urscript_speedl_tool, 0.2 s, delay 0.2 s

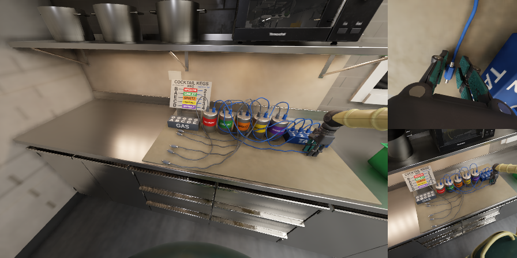R 700 571 544, -1 100 -1, 11 1 99, 29. Base. Camera 603, 0 60 80, 100 0 0

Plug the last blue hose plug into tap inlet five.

speedl(in_tool([0.001, -0.002, 0.000, 0.00, 0.00, 0.00]), a=5)
rq_move(254)
set_base([0.000, 0.000, 0.00])
